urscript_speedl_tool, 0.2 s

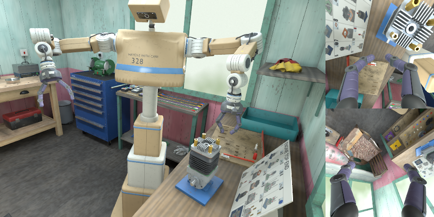R -475 307 826, 30 89 -34, 94 -22 26, 120, tips 0 -68 146, 0 68 147. L 321 390 769, 0 100 0, -98 1 19, 25, tips 0 21 146, 0 -20 147. Base. Camera 1519, 2 36 93, 100 -6 0

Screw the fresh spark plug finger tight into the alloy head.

speedl(in_tool([-0.001, 0.005, 0.000, 0.00, 0.00, 0.00]), a=5) # right
rq_move(13) # right
set_thumb([0.000, 0.000, 0.000]) # right
set_index([0.000, 0.000, 0.000]) # right
speedl(in_tool([-0.161, -0.143, 0.071, -0.01, 0.01, -0.50]), a=5) # left
rq_move(206) # left
set_thumb([0.000, 0.000, 0.000]) # left
set_index([0.000, 0.000, 0.000]) # left
set_base([0.000, 0.000, 0.00])
